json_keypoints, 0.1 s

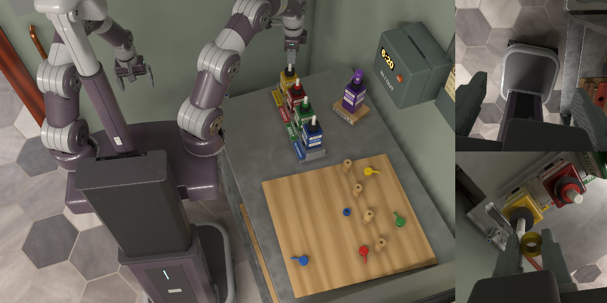R 433 -509 245, -1 0 -100, -97 25 1, 24. L 411 47 217, 0 0 -100, 0 -100 0, 94. Base. Camera -753 -279 1511, 55 2 -84, -9 -99 -8
{"right": {"points": [433.7, -508.4, 364.8, 454.2, -514.3, 244.7, 411.5, -503.3, 244.9]}, "left": {"points": [411.4, 46.4, 337.3, 411.2, -10.3, 217.2, 411.2, 103.7, 217.5]}, "base": [0.0, 0.0, 0.000]}

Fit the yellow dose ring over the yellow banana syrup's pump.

{"right": {"points": [449.2, -505.7, 365.3, 468.8, -511.3, 245.3, 429.4, -501.1, 245.4]}, "left": {"points": [411.4, 46.5, 337.4, 411.1, -10.3, 217.3, 411.1, 103.7, 217.5]}}
